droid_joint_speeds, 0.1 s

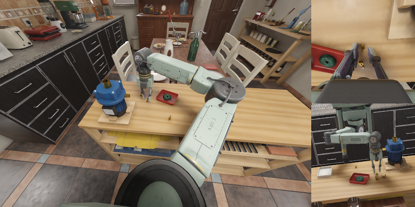R joints 40 100 -82 102 -78 96 69, 707 104 43, 0 0 -100, 9 100 0, 26. Torso joints 600. Base. Head 5 47. Camera 235 7 490, 68 6 -73, 9 -100 0

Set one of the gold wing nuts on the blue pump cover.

[0.01, -0.08, -0.10, 0.05, -0.10, -0.08, 0.01, 0.78, 0.000, 0.000, 0.000, 0.00, 0.00, 0.00]
